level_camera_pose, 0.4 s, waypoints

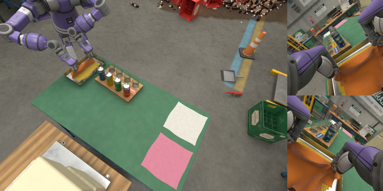R -473 943 812, 11 99 -7, 83 -14 -55, 0, tips 12 36 123, 21 43 123, 4 46 124, -13 47 122. L -389 943 944, 11 99 -7, -82 13 55, 0, tips 18 -36 123, 17 -48 125, 5 -42 123, -13 -47 122. Base. Camera 1035, 5 85 53, 100 -6 0
R382736453511599493583486445000t500500500i500500500m500500500r500500500 L403736486511599493418513555000t500500500i500500500m500500500r500500500 B500500500

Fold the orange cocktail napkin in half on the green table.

R384738452513599491582484446000t506517493i499492496m502495497 L405738485513599492418516555000t499483494i502514494m500502499
